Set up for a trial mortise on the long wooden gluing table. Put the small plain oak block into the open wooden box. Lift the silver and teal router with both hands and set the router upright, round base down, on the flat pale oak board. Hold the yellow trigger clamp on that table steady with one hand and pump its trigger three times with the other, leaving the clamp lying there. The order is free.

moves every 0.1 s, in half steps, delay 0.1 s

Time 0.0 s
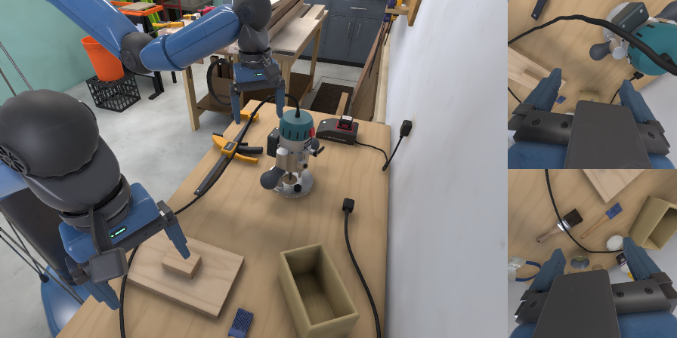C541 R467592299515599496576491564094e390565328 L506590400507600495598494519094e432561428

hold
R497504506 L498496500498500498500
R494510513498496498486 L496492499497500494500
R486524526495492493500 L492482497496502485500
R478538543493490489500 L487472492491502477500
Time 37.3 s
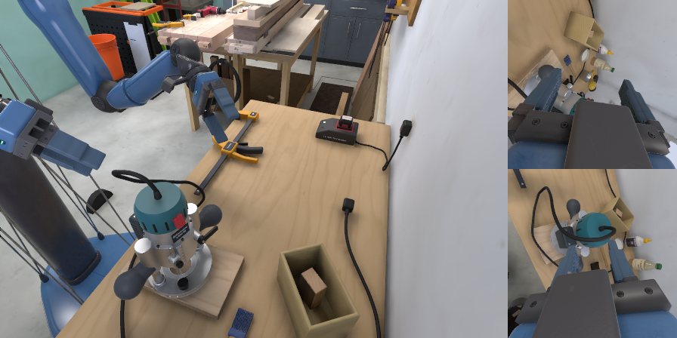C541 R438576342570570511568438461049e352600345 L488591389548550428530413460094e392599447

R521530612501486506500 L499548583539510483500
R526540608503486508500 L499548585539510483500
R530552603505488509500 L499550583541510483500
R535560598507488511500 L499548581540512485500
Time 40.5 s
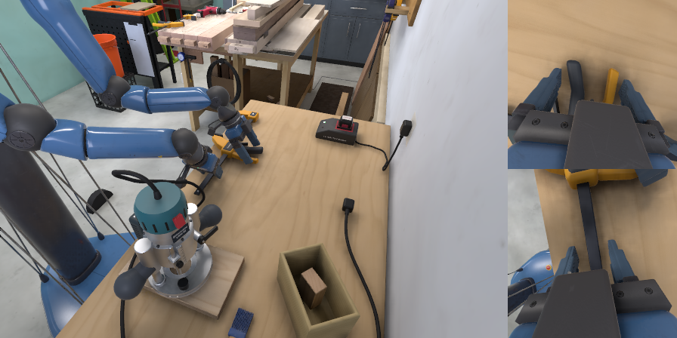C541 R469657424518586547594500465049e386579372 L503655447549586488475501403094e394599454

hold
hold
R500498500500500500460
R500500500500500500460
R500500500500500500460
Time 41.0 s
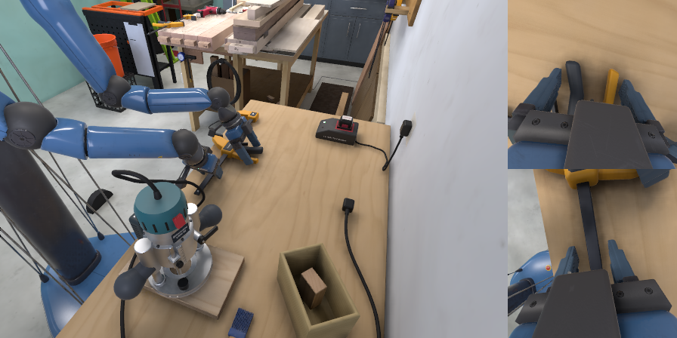C541 R469657424518586547594500465049e387578372 L503656447549586488475501403094e395599453

R500498500500500500460
R500498500500500500470
hold
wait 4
L503500510500500500464
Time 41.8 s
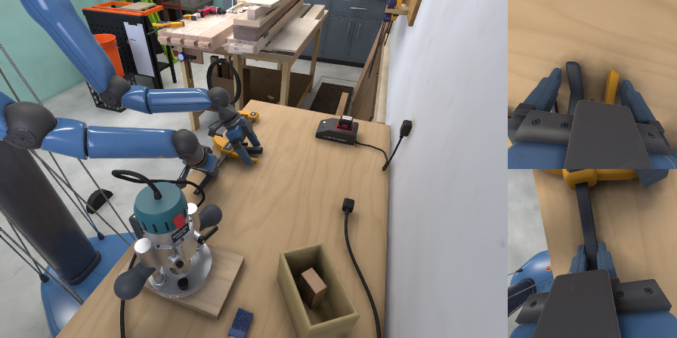C541 R469657424518586547594500465019e387578372 L503656447549586488475501403094e395599453

L507500519500500500460
L506498513500500500460
L501498504500500500460
L500498502502500500465
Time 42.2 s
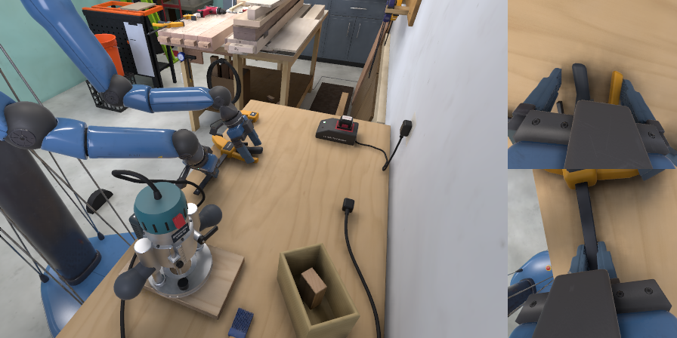C541 R469657424518586547594500465019e387578373 L504656449549587488475500403087e396598454

hold
L495498495500502500500
L497498496500504500520
L495500493500506500500
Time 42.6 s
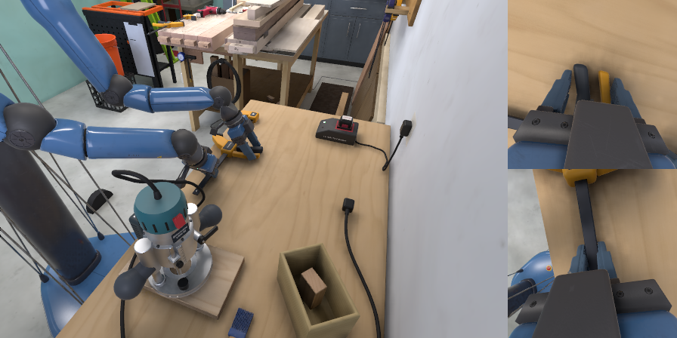C541 R468658424518586547593500464019e387578372 L504656450549586489477501403064e396598454

L493498489500508500531
hold
hold
hold
